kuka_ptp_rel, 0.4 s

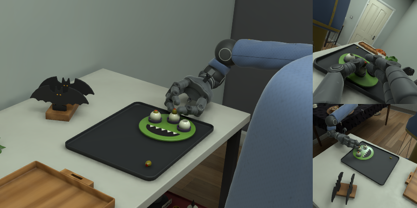R joints 79 38 -89 80 -59 78 87, 729 -47 56, -60 80 -5, 70 56 45, 2, tips 0 -13 177, 15 9 177, -15 13 179. Torso joints 498. Camera -434 597 670, 82 -40 -42, -42 -91 6

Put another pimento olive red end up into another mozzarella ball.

PTP_REL {A1 -0.01, A2 -0.03, A3 -0.07, A4 -0.05, A5 0.02, A6 0.01, A7 -0.06}
GRIP(0.0)
SET_middle({middle_x 0.0, middle_y 2.7, middle_z 0.9})
